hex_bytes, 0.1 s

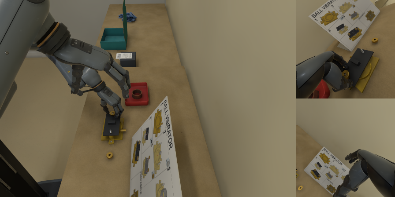R -118 304 372, 0 100 0, 99 0 13, 96, tips 17 -13 122, 29 106 123, 6 107 125, -18 107 121. L -181 714 671, -2 100 -1, -92 -1 39, 33, tips 17 -22 123, 26 -71 124, 6 -72 124, -13 -40 66. Base. Camera 778, 0 68 74, 100 1 0

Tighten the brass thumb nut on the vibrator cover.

8008008008008008000008008008008008008008008008008008008007F47FF7FB80A803565A9D8007EB7FF80180D800800813800800800800800800800
